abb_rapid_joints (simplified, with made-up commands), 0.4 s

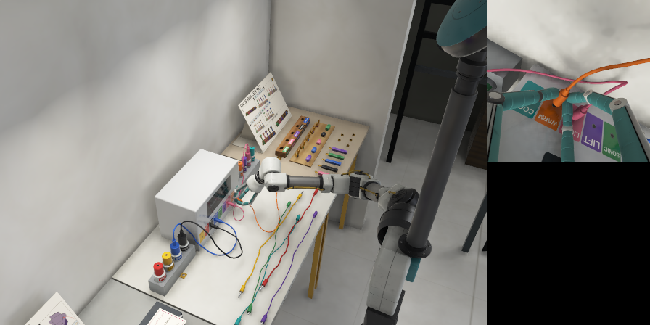R joints 44 47 -48 92 44 -67 -58, 737 -355 920, 53 2 -85, -5 100 0, 6, tips 0 -21 197, 2 1 200, -5 0 201. Torso joints 431. Base. Camera -9 978 2341, 37 -69 -62, -88 -47 0
MoveAbsJ [44.2,47.0,-47.6,91.9,43.8,-67.5,-58.2], v10, fine, tool0;
g_MoveTo 6.0;
Set_thumb [0.0,-21.1,197.3];
Set_index [2.4,0.7,199.8];
Set_middle [-4.5,0.5,200.8];
Set_torso [431.0];
Set_base [0.0,0.0,0.0];

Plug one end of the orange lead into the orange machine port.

MoveAbsJ [44.6,46.7,-44.6,87.6,52.0,-63.6,-62.2], v50, fine, tool0;
g_MoveTo 30.6;
Set_thumb [0.0,-3.7,192.1];
Set_index [-25.8,-14.4,184.6];
Set_middle [26.6,-15.6,183.6];
Set_base [0.2,0.0,0.0];
